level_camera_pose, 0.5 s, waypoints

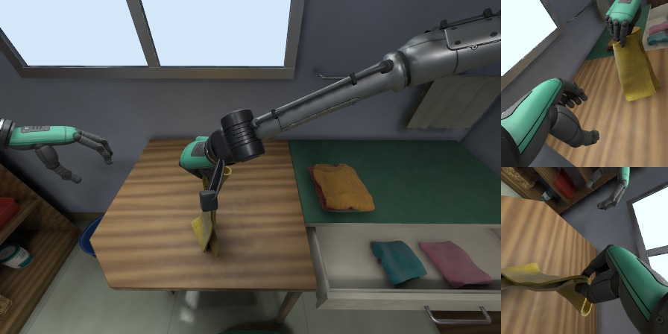R -107 357 329, 4 94 34, -95 -7 31, 0, tips 16 35 125, 17 50 124, 7 45 63, -10 43 56, -22 42 51. L -376 334 336, 26 97 1, -73 20 -65, 60, tips 15 -9 125, 21 -84 125, 4 -84 125, -13 -84 121, -28 -87 109. Base. Head 0 41. Camera 1376, 0 70 71, 100 0 0
R473589332504594534405493531000t500500500i500500500m500500500r500500500l500500500 L406584334526597501427520435060t500500500i500500500m500500500r500500500l500500500 B500500500 E500500

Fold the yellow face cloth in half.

R466582336506594534408492538000t504538481i506470481l501499501 Lt500499500l500501500
